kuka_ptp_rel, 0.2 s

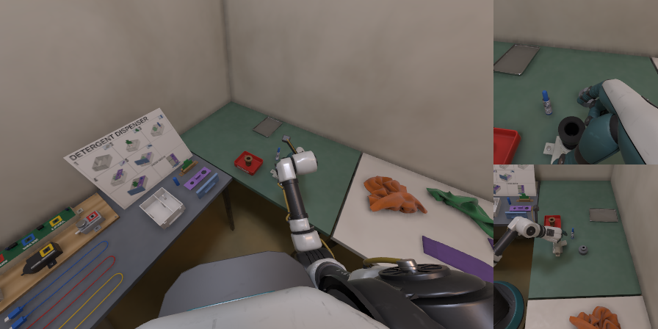R joints 11 5 102 -12 -67 68, 545 -289 143, 45 31 -84, 56 -83 0, 62, tips 15 -6 124, 15 99 125, 7 43 74, -10 40 66, -21 39 59. Torso joints 421. Base. Camera 70 -17 719, 63 -11 -77, -17 -98 0

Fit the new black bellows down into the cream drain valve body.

PTP_REL {A1 0.17, A2 -0.19, A3 0.16, A4 -0.44, A5 -0.38, A6 -0.41}
GRIP(50.9)
SET_thumb({thumb_x -0.1, thumb_y 11.6, thumb_z 0.0})
SET_index({index_x 0.1, index_y -12.1, index_z 0.0})
